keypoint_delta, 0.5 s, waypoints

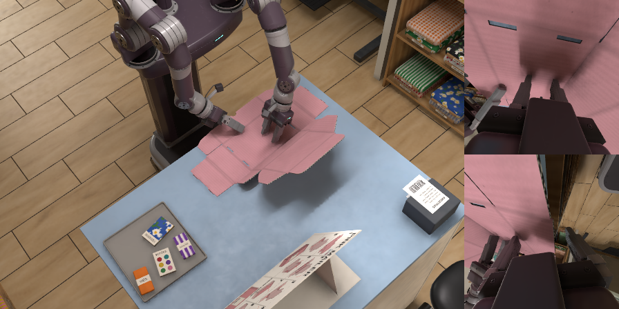R -110 1589 1180, 65 76 2, -58 48 66, 94. L 22 1564 1115, -27 93 -25, 67 0 -74, 40. Base. Camera 1584, -6 83 55, 100 7 0

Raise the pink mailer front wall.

R499495491494509509496497505 L500510501504500496498500503 B500500500
